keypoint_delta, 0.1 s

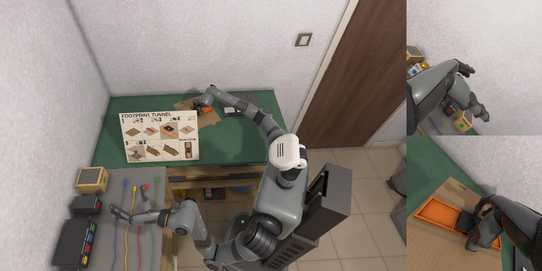R -57 1153 1114, -5 100 2, -30 -4 95, 26, tips 17 17 108, 27 75 109, 6 45 65, -13 42 58. L -287 801 341, -65 -5 76, 76 5 65, 96, tips 17 13 122, 29 -106 123, 6 -107 125, -18 -107 121. Base. Camera 2026, -1 79 61, 100 2 0

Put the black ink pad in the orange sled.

R502503499494500518503500488t500504499i500495499m500500499r500500500 L500500500 B500500500
